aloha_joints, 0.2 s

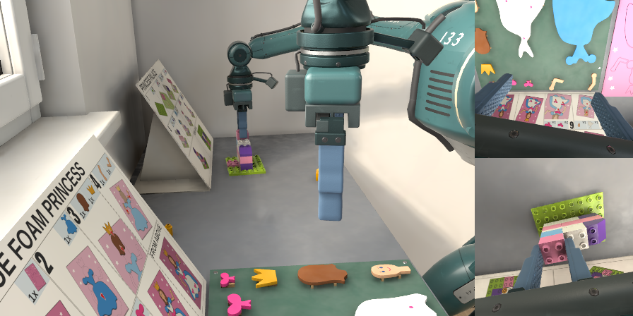R joints 99 54 -112 70 100 -79 -3, 537 -416 90, 0 0 -100, -29 96 0, 31. L joints 24 115 -6 124 120 -93 29, 287 384 269, 0 0 -100, 0 100 0, 110. Torso joints 262. Base. Camera 281 865 461, 20 -93 -32, -98 -19 -4
[0.420, 2.004, -0.102, 2.171, 2.093, -1.619, 0.498, 1.00, 1.737, 0.940, -1.949, 1.225, 1.745, -1.377, -0.044, 0.28, 0.262, 0.000, 0.000, 0.000]

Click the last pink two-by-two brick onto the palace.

[0.419, 2.004, -0.102, 2.171, 2.092, -1.619, 0.498, 1.00, 1.736, 0.940, -1.949, 1.224, 1.745, -1.377, -0.044, 0.47, 0.262, 0.000, 0.000, 0.000]
